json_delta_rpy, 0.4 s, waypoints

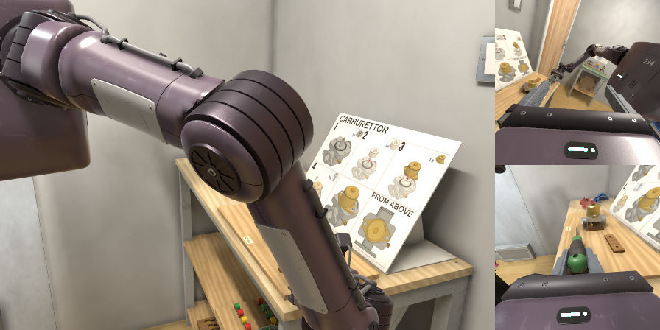R 432 -306 37, 27 94 -21, 96 -28 -1, 32. L 391 176 327, -14 -99 -7, -94 11 33, 110. Base. Camera -20 -769 427, 56 78 -28, 81 -58 1

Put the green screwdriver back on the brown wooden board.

{"right": {"position": {"x": -0.7, "y": 0.6, "z": -6.0}, "rotation": {"roll": 0.1, "pitch": -0.6, "yaw": 0.0}, "grip": 0.46}, "left": {"position": {"x": -0.5, "y": 0.4, "z": 0.1}, "rotation": {"roll": -0.1, "pitch": 0.0, "yaw": 0.0}}, "base": {"forward": -0.1, "left": 0.0, "turn_left": 0.0}}
